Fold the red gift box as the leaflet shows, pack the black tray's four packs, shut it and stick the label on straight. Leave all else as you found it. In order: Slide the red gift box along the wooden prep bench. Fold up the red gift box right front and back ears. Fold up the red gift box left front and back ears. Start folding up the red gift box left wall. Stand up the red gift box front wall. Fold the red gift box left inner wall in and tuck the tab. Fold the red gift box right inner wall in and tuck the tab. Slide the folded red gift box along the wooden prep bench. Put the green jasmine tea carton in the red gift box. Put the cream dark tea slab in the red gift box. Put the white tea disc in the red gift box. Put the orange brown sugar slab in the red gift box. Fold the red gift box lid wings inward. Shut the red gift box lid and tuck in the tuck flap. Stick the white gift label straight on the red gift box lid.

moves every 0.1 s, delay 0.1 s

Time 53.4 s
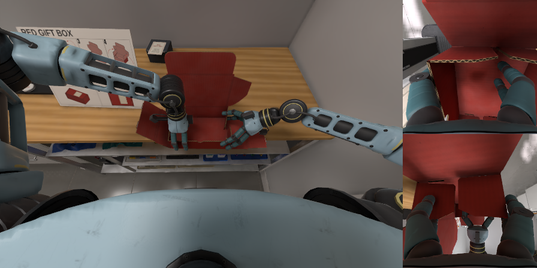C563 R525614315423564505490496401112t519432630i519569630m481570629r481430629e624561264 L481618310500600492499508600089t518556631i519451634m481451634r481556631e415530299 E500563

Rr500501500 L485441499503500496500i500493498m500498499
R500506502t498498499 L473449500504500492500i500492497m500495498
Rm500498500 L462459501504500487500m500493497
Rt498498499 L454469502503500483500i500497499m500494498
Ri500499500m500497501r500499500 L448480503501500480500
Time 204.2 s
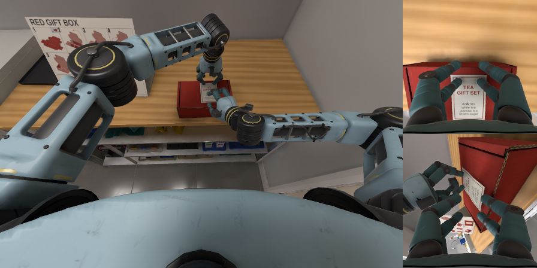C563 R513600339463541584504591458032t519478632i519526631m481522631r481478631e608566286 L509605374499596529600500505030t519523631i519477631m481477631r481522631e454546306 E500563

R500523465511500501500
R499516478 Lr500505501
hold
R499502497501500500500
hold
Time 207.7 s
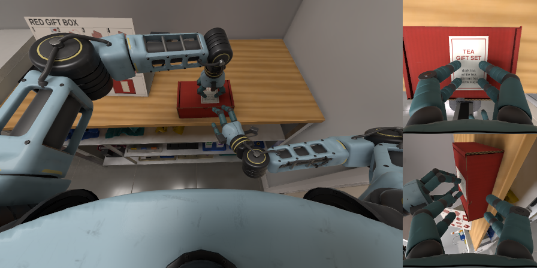C563 R517606324463530588502595469055t519464631i519536631m481535631r481464631e611573278 L510604354498596529600500505030t519523631i519477631m481477631r481523631e441543306 E500563

L499510488
L499509495
hold
L499502498
L499494499
L499476505
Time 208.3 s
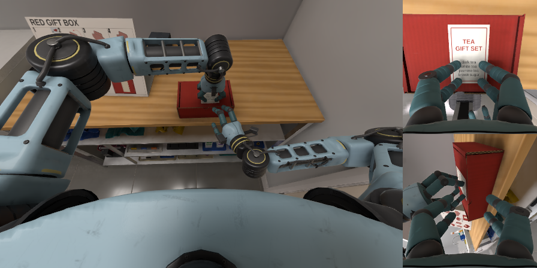C563 R517607324463530588502595469055t519464631i519536631m481535631r481464631e612573279 L510605350498596529600500505030t519523631i519477631m481477631r481523631e440543307 E500563

L499455511
L499441514
L498438515
L498446513
L499458511
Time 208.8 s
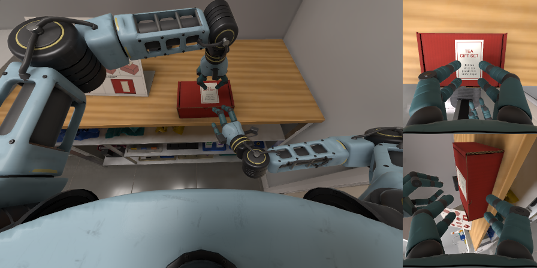C563 R517606324463530588502595469056t519464631i519536631m481535631r481464631e612573278 L510591354498596529600500505030t519523631i519477631m481477631r481523631e441536306 E500563

L499474506
hold
hold
hold
hold
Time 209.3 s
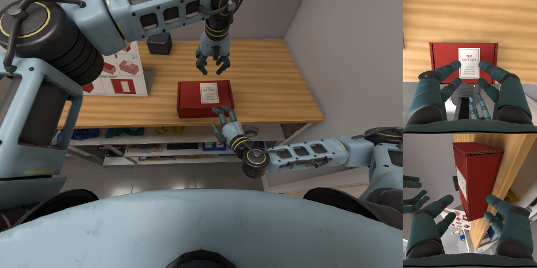C563 R517606324463530588502595469056t519464631i519536631m481535631r481464631e611573278 L509578357498596529600500505030t519523631i519477631m481477631r481523631e443532305 E500563

hold
hold
hold
hold
hold
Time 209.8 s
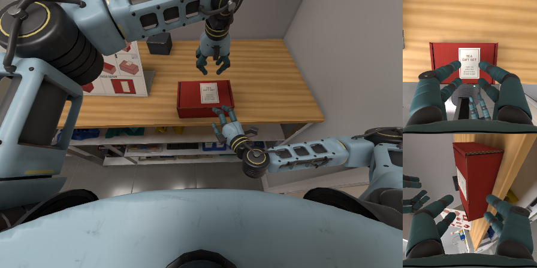C563 R517606324463530588502595469056t519464631i519536631m481535631r481464631e611573278 L509578357498596529600500505030t519523631i519477631m481477631r481523631e443532305 E500563

hold
hold
hold
hold
hold
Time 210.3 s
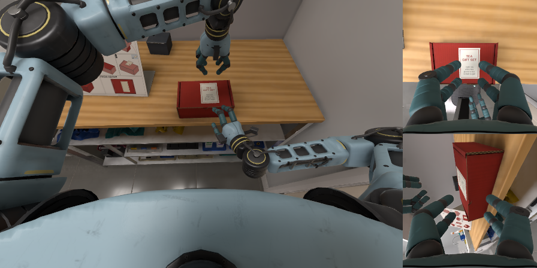C563 R517606324463530588502595469056t519464631i519536631m481535631r481464631e612573278 L509578357498596529600500505030t519523631i519477631m481477631r481523631e443532305 E500563

done
